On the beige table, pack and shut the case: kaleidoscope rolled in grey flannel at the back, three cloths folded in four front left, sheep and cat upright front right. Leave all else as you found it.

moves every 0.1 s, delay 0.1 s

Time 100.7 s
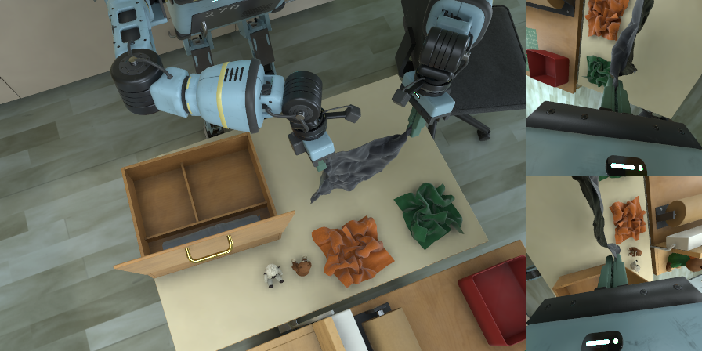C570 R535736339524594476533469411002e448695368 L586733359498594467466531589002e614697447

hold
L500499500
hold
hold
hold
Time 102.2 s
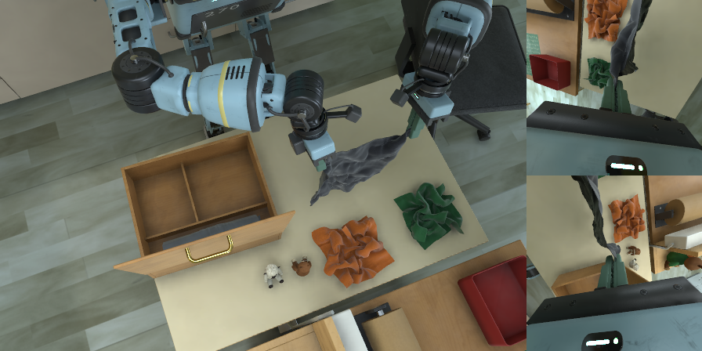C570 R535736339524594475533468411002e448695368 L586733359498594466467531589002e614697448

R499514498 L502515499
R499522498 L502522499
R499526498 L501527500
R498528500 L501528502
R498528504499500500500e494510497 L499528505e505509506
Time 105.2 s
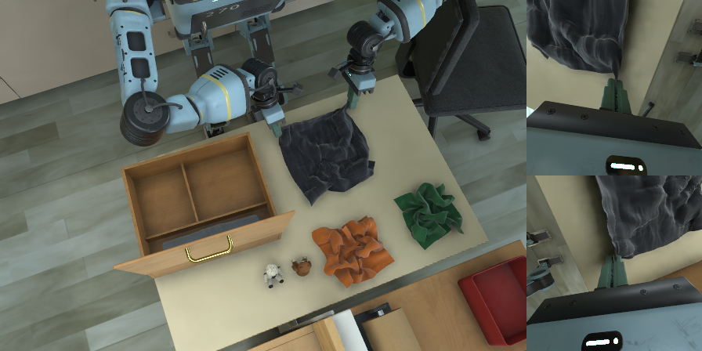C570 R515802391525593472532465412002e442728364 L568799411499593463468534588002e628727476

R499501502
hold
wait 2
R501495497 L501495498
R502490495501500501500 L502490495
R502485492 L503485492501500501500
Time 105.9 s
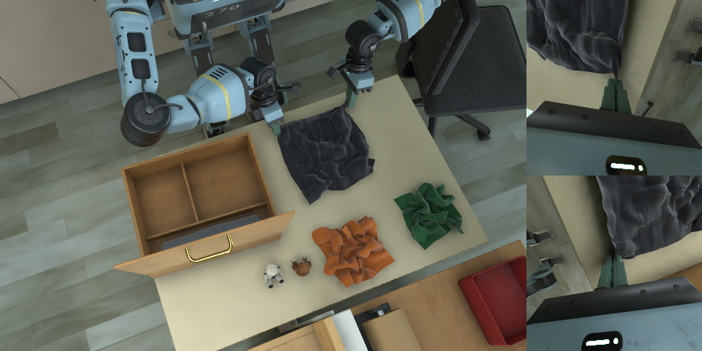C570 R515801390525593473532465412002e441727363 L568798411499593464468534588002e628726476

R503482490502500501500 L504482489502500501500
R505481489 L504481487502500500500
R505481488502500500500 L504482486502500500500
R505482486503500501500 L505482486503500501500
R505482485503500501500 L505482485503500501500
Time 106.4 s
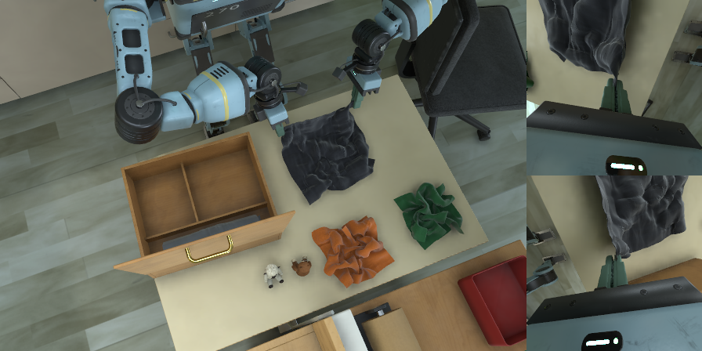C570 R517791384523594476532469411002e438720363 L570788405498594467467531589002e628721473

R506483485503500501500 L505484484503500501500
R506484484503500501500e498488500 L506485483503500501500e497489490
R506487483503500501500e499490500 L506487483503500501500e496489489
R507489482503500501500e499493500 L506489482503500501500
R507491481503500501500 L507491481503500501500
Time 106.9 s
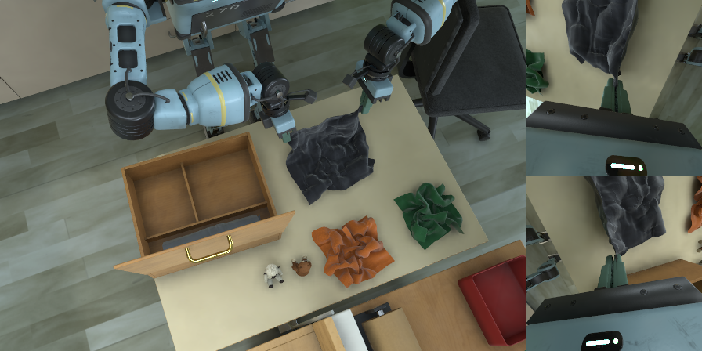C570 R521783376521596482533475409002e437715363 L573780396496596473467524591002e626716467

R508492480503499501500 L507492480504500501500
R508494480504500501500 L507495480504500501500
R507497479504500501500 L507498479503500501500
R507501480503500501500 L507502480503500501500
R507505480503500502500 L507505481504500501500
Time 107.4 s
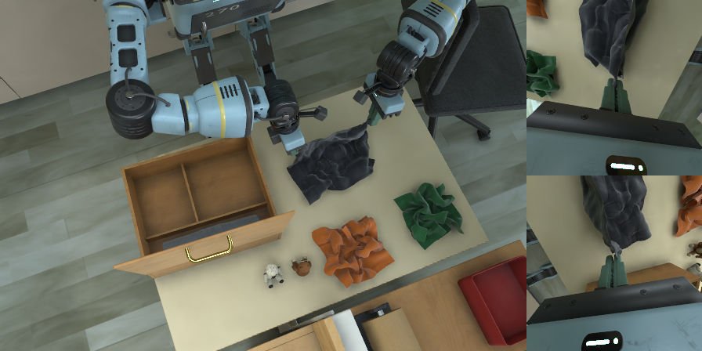C570 R525780364519597489534482408002e439716363 L577777385493598479466517593002e623715459

R507509481504500502500 L507509482504500501500
R507512481504500501500 L506513482503500501500
R507515482503500501500 L506515484503500501500e492503484
R506516483503500501500 L506515485503500501500
R506516484503500501500 L505515485503500501500
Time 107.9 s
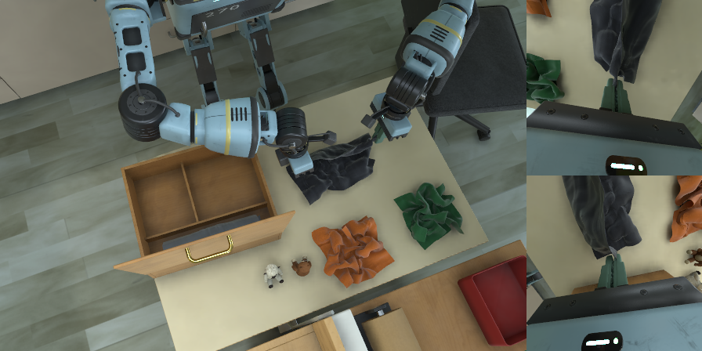C570 R529786354516599495534490407002e445721364 L580783375491599486466510594002e619717450

R506517484503500501500 L505518487504500501500
R506517485503500501500 L505518487503500501500
R505518487503500501500 L504519489503500501500
R504519489503500501500e514510504 L503519490503500501500
R504519490503500501500e513509505 L503520492
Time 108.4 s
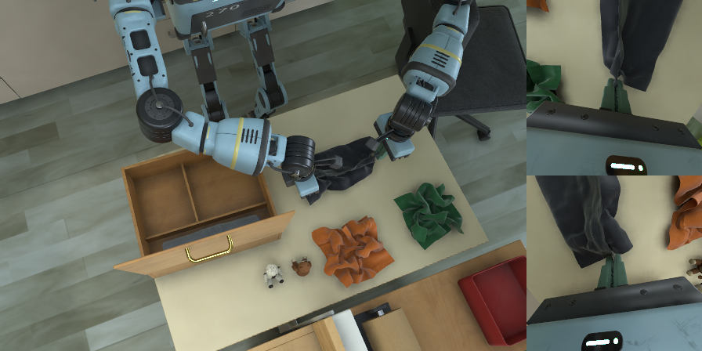C570 R532796346514599502535497406002e452728366 L583793368488599493466503594002e615723442

R503517493 L503517494502500500500
R502512497501500500500 L502512496
R500506498 L501506498
hold
hold
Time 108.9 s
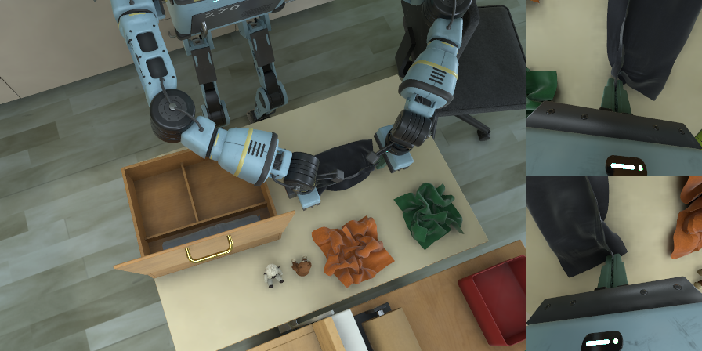C570 R533802343513599504535499406002e455731367 L584800366488599495466500594002e613726440

R500500500500500500510 L500500500500500500510
hold
hold
hold
R500500500500500500514 L500500500500500500514
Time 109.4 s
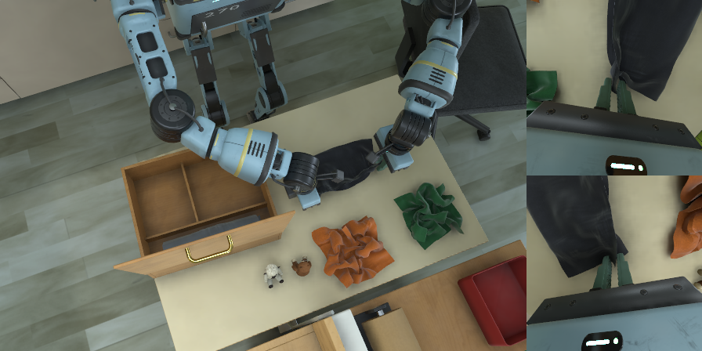C570 R533802343513599504535499406012e455731367 L584800366488599495466500594012e613726440

L500499499
R501498499500500500507 L500498498500500500506
R500493497 L502493498
R499487496 L503488498
R497481497 L504481499e501488500
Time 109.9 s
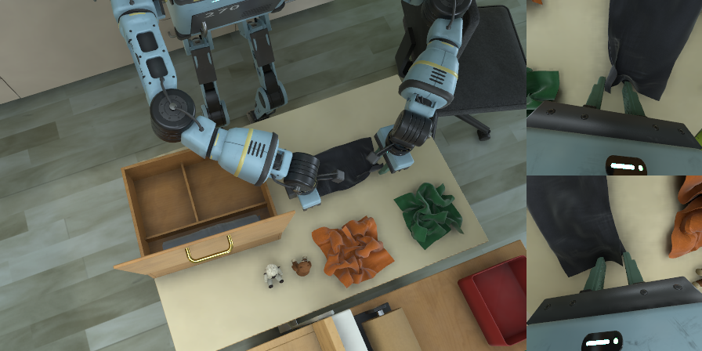C570 R533800342513599504535499406032e455730367 L585797365488599495466501594032e613725440

R496475498 L503475500500499500506
R493468500 L503473502500494500500
R490464503 L503475506500488500500
R482462504e477476493 L503479508500484500500
R473465506 L503485509500484501500
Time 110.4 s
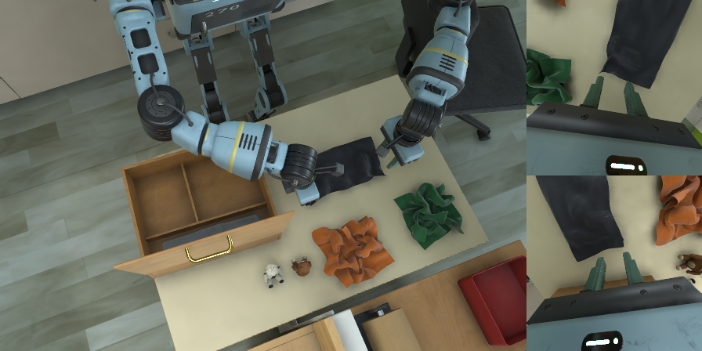C570 R529784342513599504535499406032e448720364 L586784366488599493455501589038e616718444

R463470508 L503491511500484501500
R456475511 L503494512500484500500
R457484513 L502497511500485500500e506493511
R463492513 L502497510500487500500
R477497508 L501498506500492500500
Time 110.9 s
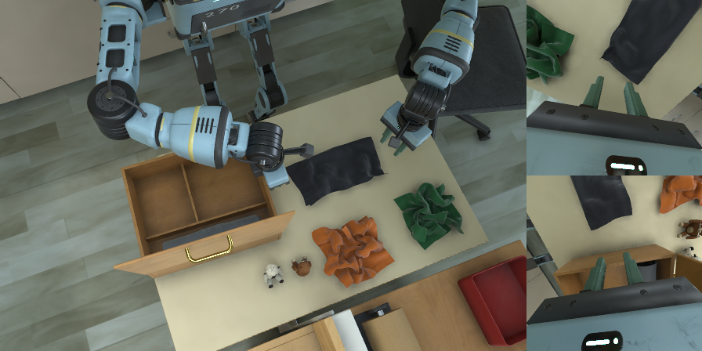C570 R508770348514599504534499406032e424714362 L588780372490599490430500572038e619715450

hold
R500500500
L500500500500500500500
hold
hold
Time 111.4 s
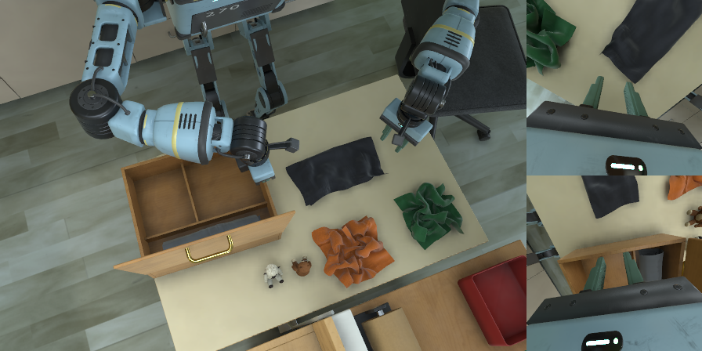C570 R504770349513599504535499406032e422714362 L588780373491599490427500568038e620715451

L499500500501497500500
L497501500501494500500
L494501500501490500500
L492501500502487500503
L492502500502485500500
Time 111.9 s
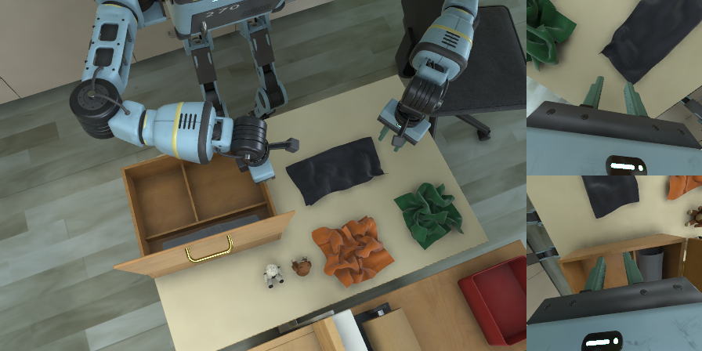C570 R504770349513599504535499406032e422714362 L586780374492599490419499559038e619715449

L493503500502484499500
L493504500502484499500
L493504500502485500500
L494505501502485500500e497499495
L495506500502485500503e497499495
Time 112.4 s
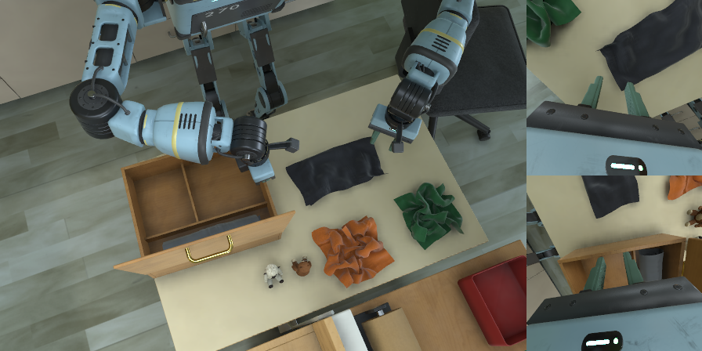C570 R504770349513599504535499406032e422714362 L582782374495600493406497533041e617715446

Re501496500 L495506500502485500500e496500494
L496506500501484500500e496500494
L496508500501484500500
L496510501502485500504
L497510501502485500500
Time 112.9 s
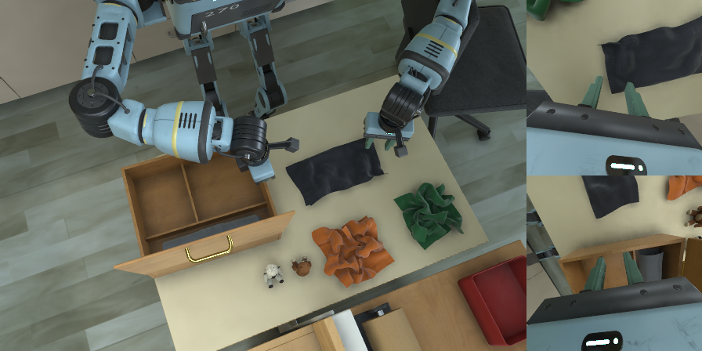C570 R504770349513599504535499406032e422713362 L579786374497600495400497503041e615716443

L498510500502485500500
L499511500502485500500
L499512501502485500500
L499514501502486500500
L499516500501488499500
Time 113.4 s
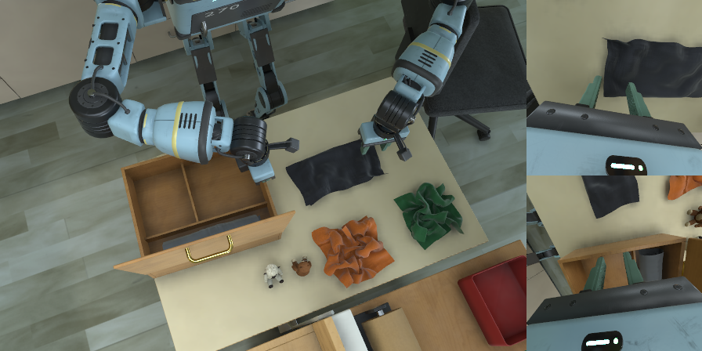C570 R504770349513599504535499406032e422713362 L578792374497600498403497475045e614719441

L500518500500493499500
L500519500500497500500e498506497
L500515501
L500509500
L500504500
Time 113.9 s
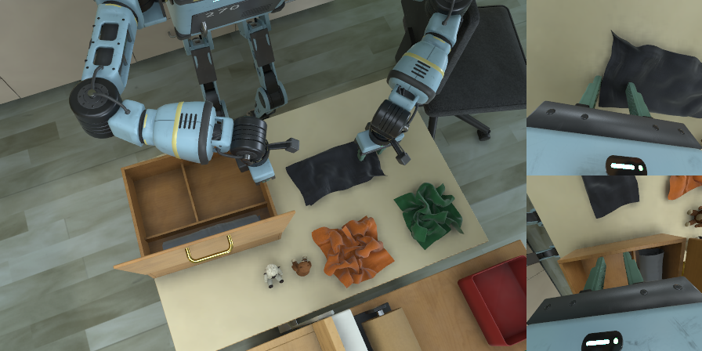C570 R504770349513599504535499406032e422713362 L578801374498600499406498465045e613722440

L500504500
hold
hold
L499501500500501500496
L497501499500501500490
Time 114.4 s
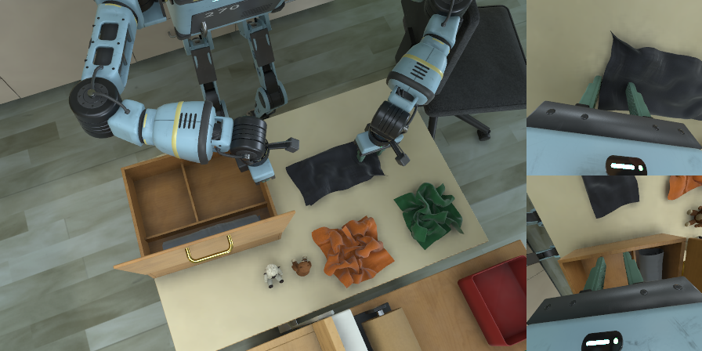C570 R504770349513599504535499406032e422713362 L578802374498600499406497466041e613723440

L496501499
L497501499500500500493
L497501499
L497501499501500500494
L497501499
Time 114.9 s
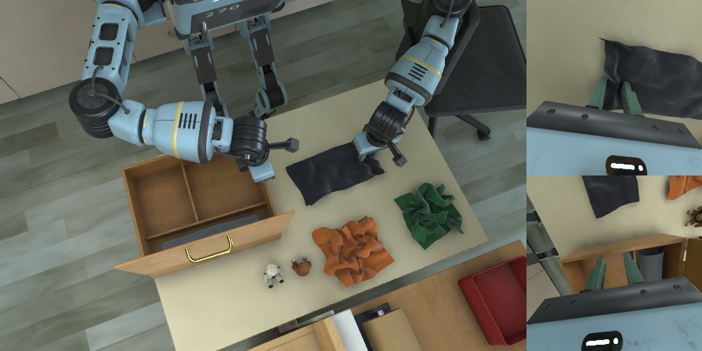C570 R504770349513599504535499406032e422713362 L576802373498600499406497466021e612723438

L497501499500500500494
L496501499
L496501499500500500494
L496501499
L497501499500500500497
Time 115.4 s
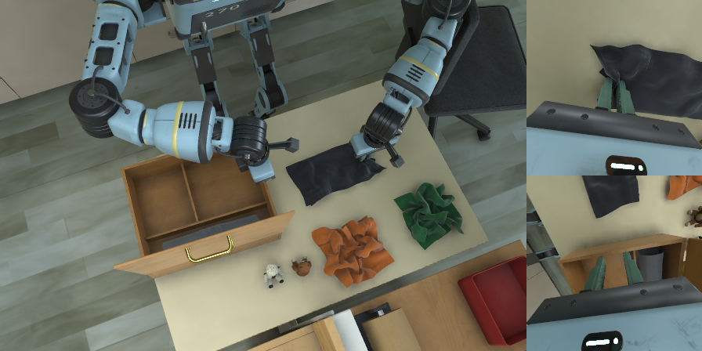C570 R504770349513599504535499406032e422713362 L575802373498600499406497466010e611723437

L497501499
L497501499
L498501499
L499501499500500500497
L499501500500500500505
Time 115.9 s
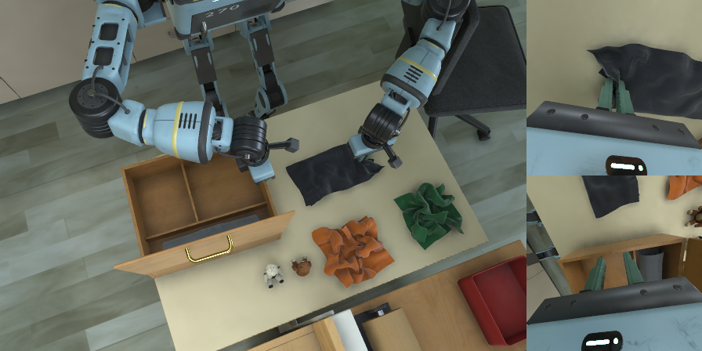C570 R504770349513599504535499406032e422713362 L574802372498600499406497466005e611723437

L500503500500500500490
L500502500
hold
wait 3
L499497500500500499500
L498492499
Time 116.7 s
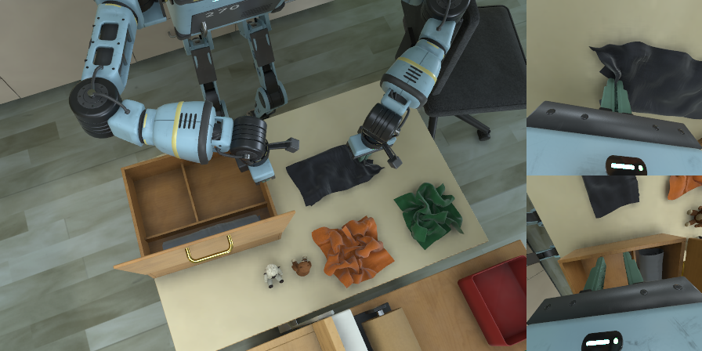C570 R504770349513599504535499406032e422713362 L573802372498600499406498466002e610723437

L497487498501500499500
L496483498501500498500
L494483498501500497500e494488493
L492483497501500497500e492488491
L490484496501500496500e491488491
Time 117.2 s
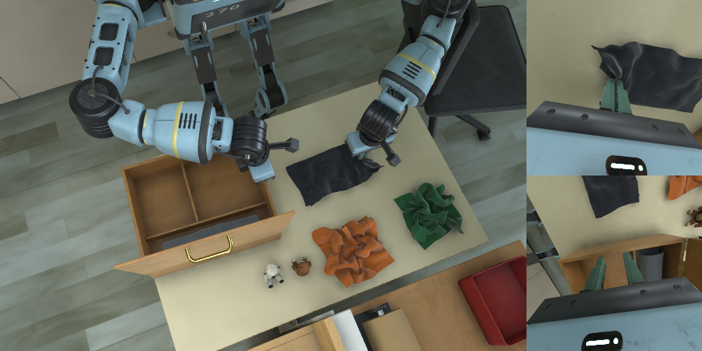C570 R504770349513599504535499406032e422713362 L571794371502600500406502466002e608718434

L489486496501500496500
L490489497502500497500
R500500500 L493492497
L496496498500500499500
hold
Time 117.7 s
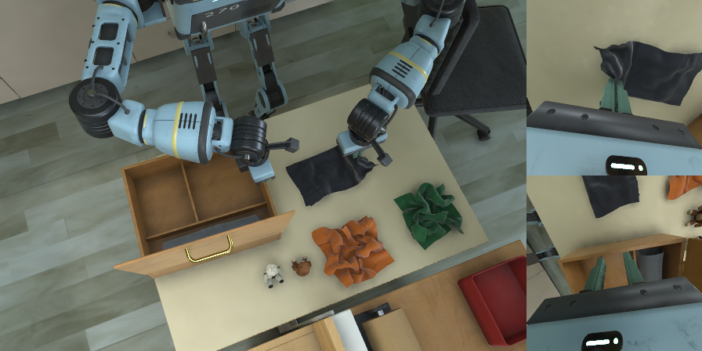C570 R504770349513599504535499406032e422713362 L566788369506600503406507466002e604714430

hold
hold
R494499499500497501500 L496497499501500499500
R488497499499493501500 L492494497501500498500
R482496498499489501500 L488492494501500496500
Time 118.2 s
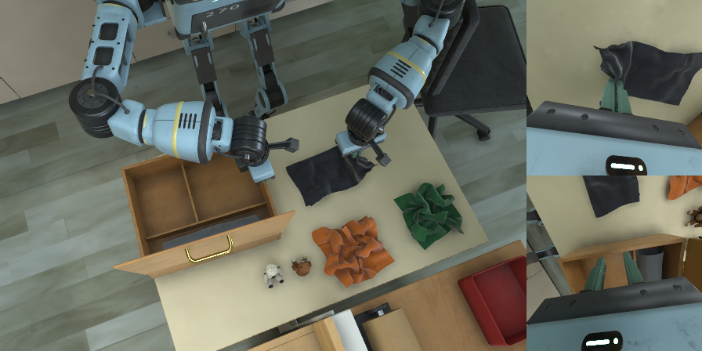C570 R503769349512599504538499407032e420713363 L565787369508600503406508466002e603714428

R478495498499486501500 L485492493501500495500
R478495498498485501500 L483494493501500495500
R481495498498485502500 L484496493502500495500
R482496498498485502500 L484500493502500495500
R483496498499485502500 L483503493502500494500
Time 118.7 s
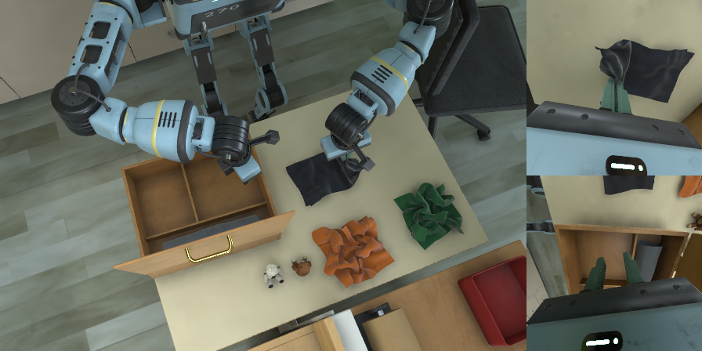C570 R492767348509600504561498421032e412712364 L556784365517598506407518466002e592712420

R484497499499485502500 L484505493502500494500e476500486
R486497499498485501500 L484505493501500494500e475501486
R488497499498485501500 L484506493501500495500e476503488
R489497498498485502500 L484507494502500495500
R491498499499485502500 L485509494502500494500
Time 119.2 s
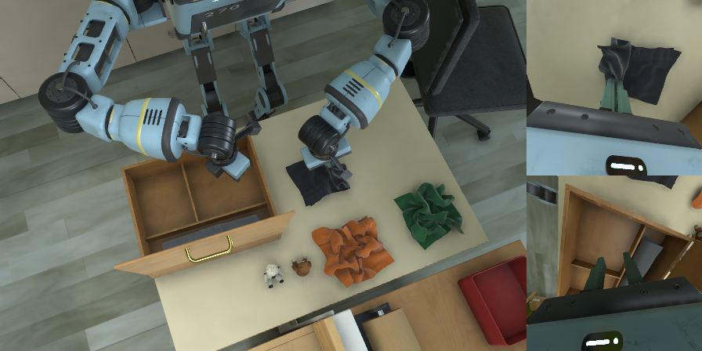C570 R484765347505600503581497442032e407711365 L547787361527596510410528467002e579714413

R492499499499485502500 L486511494501500494500
R493499499498485502500e497497501 L487511494501500495500
R494499499498485501500e498496501 L489512495501500495500
R495499500499485501500 L491512496501500496500
R496498499499486502500 L492510496501500497500
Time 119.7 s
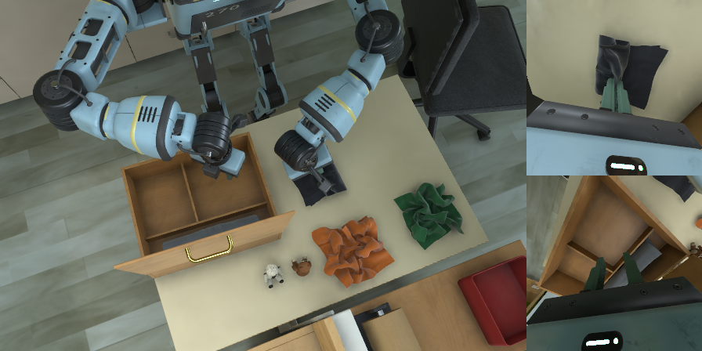C570 R480764346502600501595499468032e405710366 L540793358536592513413538468002e566719408

R498500499499489502500 L494510497501500498500
R499499500499492501500 L497507498
R499500500499496500500 L499504499
hold
R500500500500500500500
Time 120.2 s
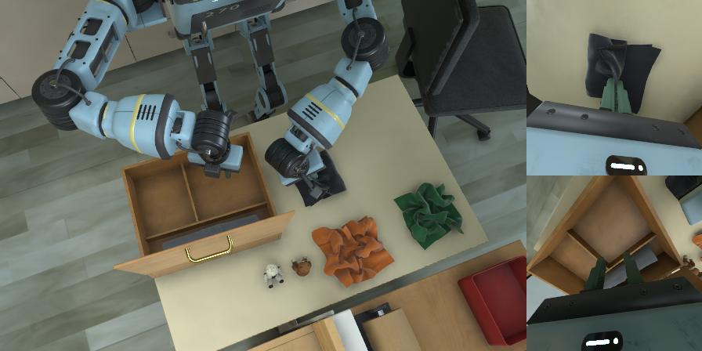C570 R479764346500600499598500483032e405711366 L538797357538591514414540468002e562722407

hold
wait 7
L500500500500500500510
L498500500500500501507
L496500499499500504518
L494499498498500507500
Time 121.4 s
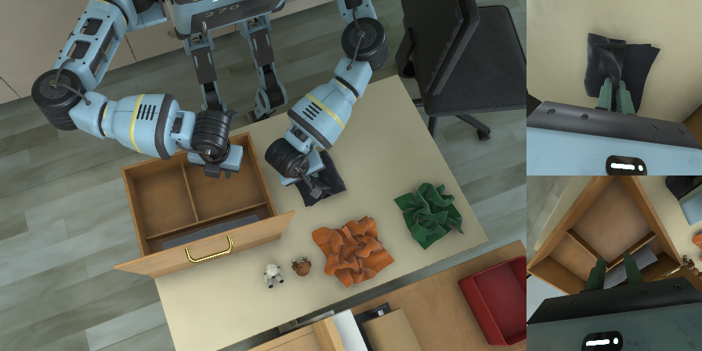C570 R479764346500600499598500483032e405711366 L537797357536593513413538468017e563722408

L492498497497500509516
L491498497496500510500
L491498497496500511505e514496503
L490497497497500511500
L490495497497500510500
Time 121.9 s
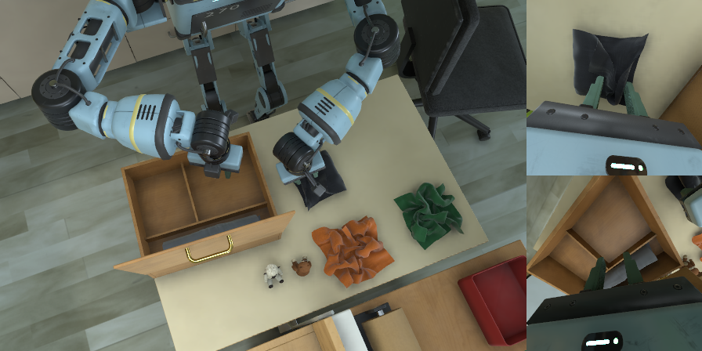C570 R479764346500600500598500483032e405711366 L532795355517598507408519466038e570721409

L493493498497500509500
L495491498497500508500
L497488499497500507500
L498486500498500506503
L500488500499500504500
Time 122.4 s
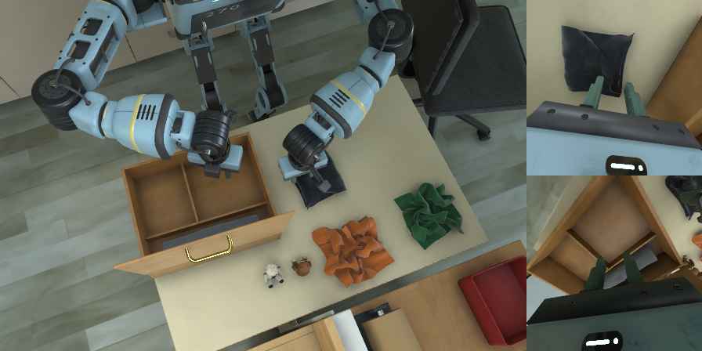C570 R479764346500600499598500483032e405711366 L530790354503600501406503466041e577719412

L500491499499500503500
L499495499
hold
L500500501
hold
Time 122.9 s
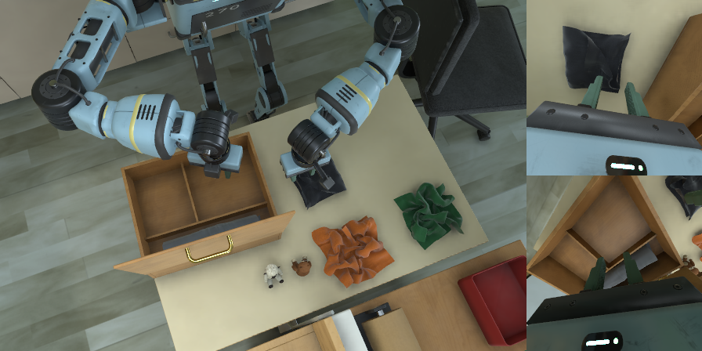C570 R479764346500600499598500483032e405711366 L530787354501600500406500466041e578718412

hold
hold
R501500500500499500500 L506492500500498500500
R502499500500498500500 L513483501499496499497
R505499501500498500500 L521475502499494499500e516481509
R507499502500497500503 L527472503499492499500
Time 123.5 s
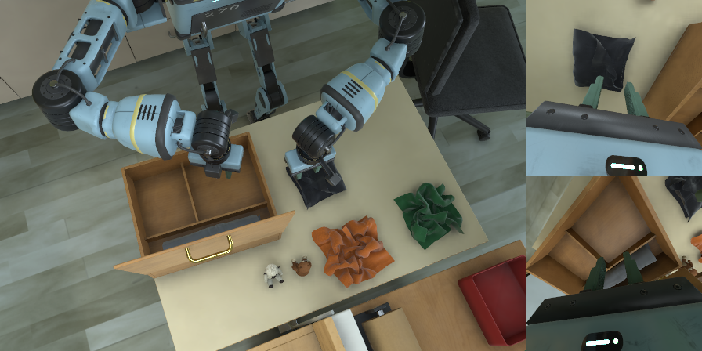C570 R480764346500600500599500485032e406710365 L535780355501600499408501461038e583714415

R510499503500496500500 L532477502498491498500
R513500503500495500500 L535484501498490498500
R518501503500494500500 L539489500498489498500
R522501504500494500503 L542492499498488497500
R527501505500494500500e525497496 L545493497498487497500e518493514
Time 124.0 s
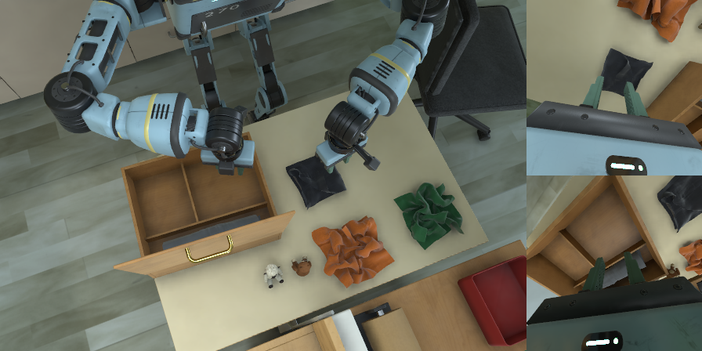C570 R488764348500600500600500495038e413711364 L555772356506600496418503443038e594709422

R530502505500494500500e528496496 L546494496497487497500e516495513
R532502505500493500500 L545496496497487497500e514497511
R534503506500493500504 L542497496497487497500e512498510
R535503506500493500500 L538497494497488497500e509500508
R534504506500493500503 L534499494498488498500e505501504
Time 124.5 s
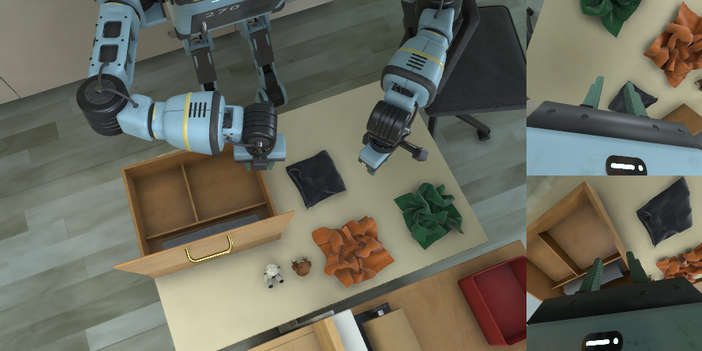C570 R506765351499600500600501508042e431710362 L579769353513599493435503424038e601707428

R536507506499494499500 L531501494498489498500e503499503
R537512507500494500500 L528504494498490498500e503504502
R539513507500493500500 L526504494498490497500e502505502
R539516508500493500504 L524506494498491497500e500504500
R539518508500493499500 L521506493497491498500
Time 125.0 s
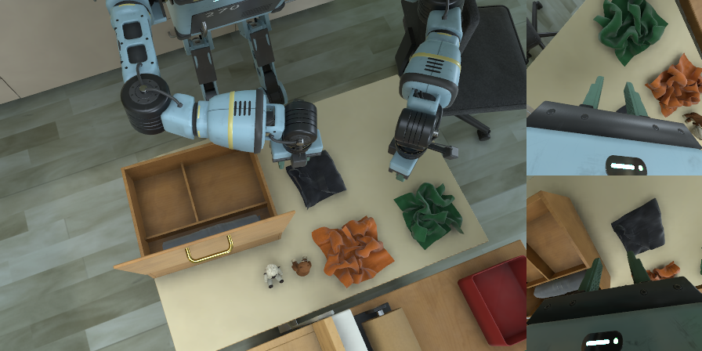C570 R527771355499600500598501520049e451713366 L595771350518598492451502413038e602708429

R537521507499493499500 L518508493498491498500
R535523507499494500500 L514507492498492498500
R534524508499495501500 L511507492498493498500
R532527508499496501500 L510509493499495499500
R529530508499497501500 L508510493499496499500
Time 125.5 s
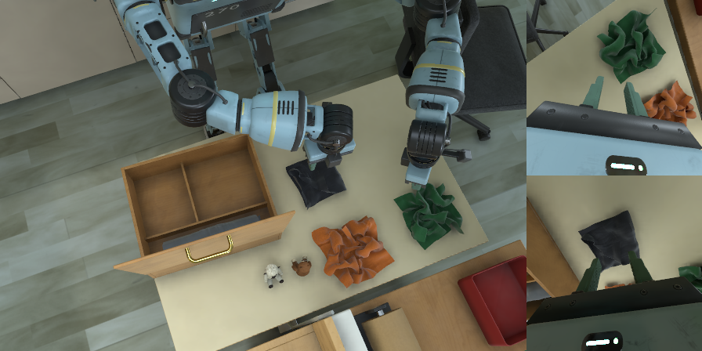C570 R546785360498600499595502531049e472722375 L602776346522597493464501407038e600712426

R521533505499497501500 L507510493499496499500
R514535503500497501500 L507510494499496499500
R506530500 L505508495
R502522500 L503505497
R500515499 L502502499
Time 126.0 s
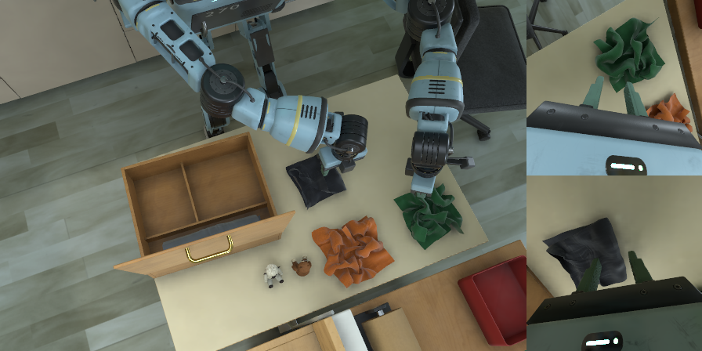C570 R553801361497600499594503534049e482732383 L605780343523597493469500405038e597716424

R500509500e502501501 L501501500
R500505500
R500503500
R500502500
hold
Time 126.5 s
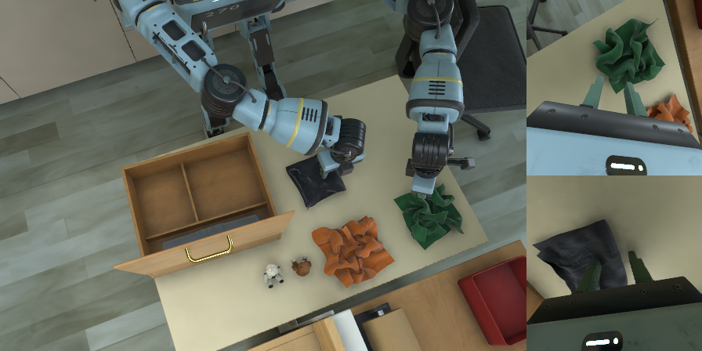C570 R553804361497600499594503534049e483733384 L606780343523597493469500405038e597716424

hold
R499501500500500500495
R497501499500500500489
R496501498
R497501498500500500493
R497501499
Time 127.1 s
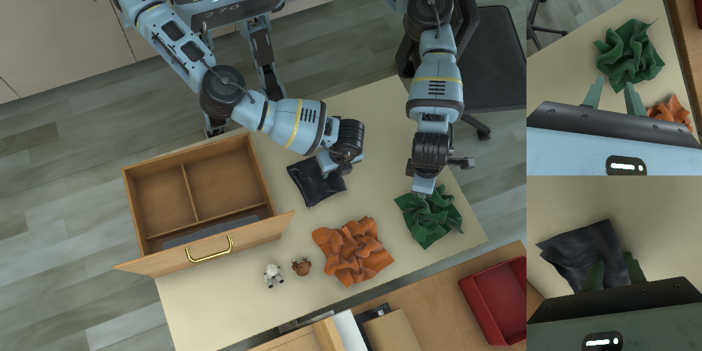C570 R552804361497600498594504534032e481733383 L606780343523597493469500405038e597716424

R497501499500500500494
R496501498
R496501499500500500494
R496501499
R497501498500500500493
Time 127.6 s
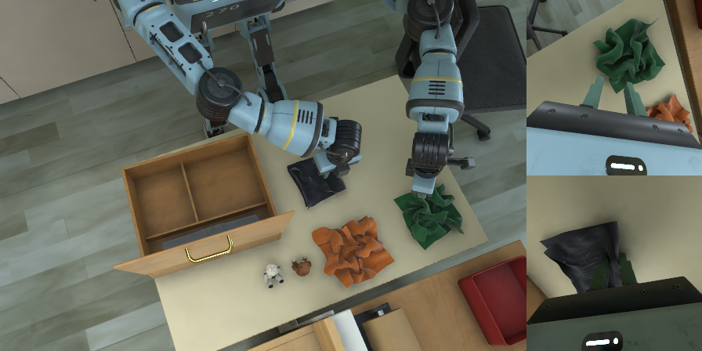C570 R550804360497600498594504535020e479733381 L606780343523597493469500405038e597716424

R497501498
R497501499500500500496
R496501499
R496501499500500500495
R497501498500500500495
